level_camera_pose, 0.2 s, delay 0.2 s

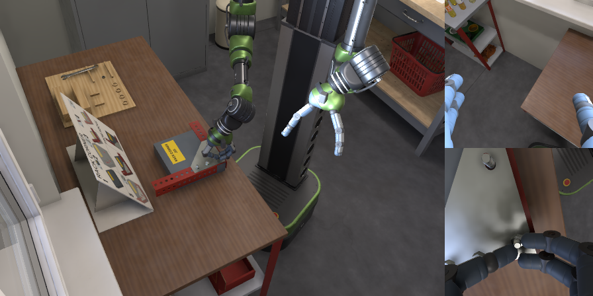R 39 1165 998, 1 100 0, 95 -1 30, 1, tips 0 -10 129, 12 11 131, -12 6 129. L 271 795 752, -27 77 -59, -85 11 52, 126, tips 0 75 145, 12 -74 147, -12 -74 147. Base. Camera 1229, 3 74 67, 100 -4 0
R510791500501600500595499530001t500500500i500500500m500500500 L568699438473577441415511552126t500500500i500500500m500500500 B500500500

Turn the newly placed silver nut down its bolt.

R508792500500600500565500424000t500507496i500493497m500498499
